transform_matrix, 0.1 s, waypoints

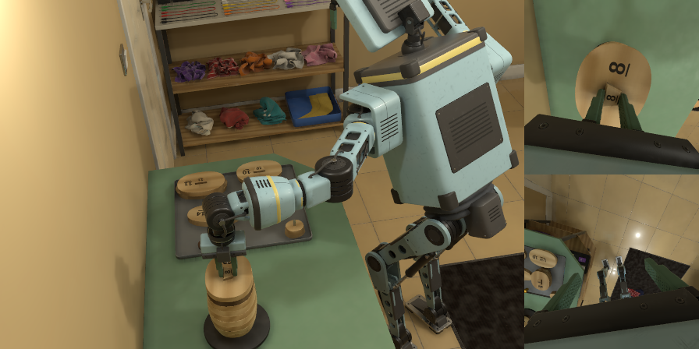R 513 -102 462, 0 0 -100, 0 -100 0, 110. L -25 832 235, 0 0 -100, -57 -82 0, 25. Base. Camera -1004 1352 1395, 66 -44 -61, -60 -79 -8
right matrix: 1.000 0.001 0.001 0.513 0.001 -1.000 0.001 -0.102 0.001 -0.001 -1.000 0.462; gripper: 0.110
left matrix: 0.822 -0.569 -0.003 -0.025 -0.569 -0.822 0.002 0.832 -0.004 0.000 -1.000 0.235; gripper: 0.025
base: 0.000 0.000 0.000

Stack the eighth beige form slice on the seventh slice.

right matrix: 1.000 0.000 0.001 0.513 0.000 -1.000 0.000 -0.102 0.001 0.000 -1.000 0.462
left matrix: 0.823 -0.568 -0.005 -0.024 -0.568 -0.823 0.004 0.832 -0.007 0.000 -1.000 0.229; gripper: 0.000
